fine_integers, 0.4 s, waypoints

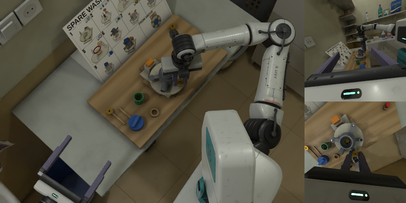R 380 -308 139, 0 0 -100, -71 -70 0, 24. L 432 107 329, 7 -100 -7, -99 -6 -9, 128. Camera 90 216 1493, 22 -28 -93, -81 -58 -2
37972,-30756,13882,-28958,12159,5,2413,43175,10745,32850,12666,-13004,12910,12800

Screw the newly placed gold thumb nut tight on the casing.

38089,-30760,13991,-21027,23324,7,0,43189,10753,32843,12646,-13017,12893,12800
